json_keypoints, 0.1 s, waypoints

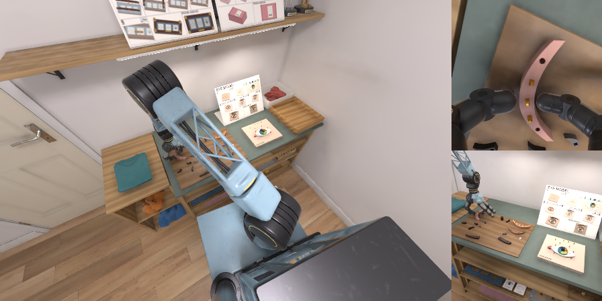R 692 287 27, 0 0 -100, 47 -88 0, 22, tips 0 -24 158, 30 125 157, 0 22 160, -30 124 157. Camera 9 177 904, 55 -21 -81, -36 -93 0
{"arm": {"points": [691.8, 287.2, 147.2, 681.8, 305.7, 27.1, 701.6, 268.4, 27.2], "thumb": [0.0, -24.0, 158.1], "index": [30.3, 124.6, 157.1], "middle": [0.0, 21.6, 160.2], "ring": [-30.3, 124.2, 157.3]}}

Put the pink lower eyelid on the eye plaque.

{"arm": {"points": [691.6, 287.1, 148.1, 682.1, 304.7, 28.1, 701.0, 269.0, 28.1], "thumb": [0.0, -22.0, 158.1], "index": [30.3, 123.8, 157.3], "middle": [0.0, 19.6, 160.2], "ring": [-30.3, 124.3, 157.2]}}
